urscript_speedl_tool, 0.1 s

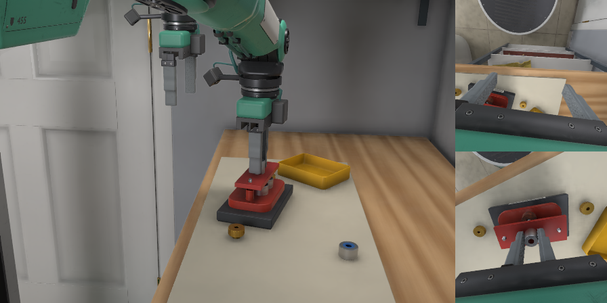R 55 291 820, 0 100 0, 33 0 94, 22. L -89 201 974, 0 100 0, 23 0 97, 110. Camera 382, 0 31 95, 100 -1 0

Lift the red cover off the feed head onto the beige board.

speedl(in_tool([-0.006, -0.001, -0.093, 0.00, 0.00, 0.00]), a=5) # right
rq_move(254) # right
speedl(in_tool([0.000, 0.000, 0.000, 0.00, 0.00, 0.00]), a=5) # left
rq_move(0) # left
